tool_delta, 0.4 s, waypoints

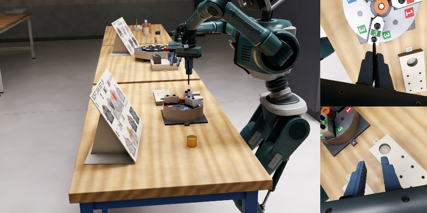R 65 493 2154, -26 77 -58, -91 1 42, 26. L 127 488 1947, 0 100 0, -91 0 42, 6. Base. Camera 692, -1 32 95, 100 2 0

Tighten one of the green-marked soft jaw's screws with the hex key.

R500500500500500500500 L501500522500500500494 B500500500
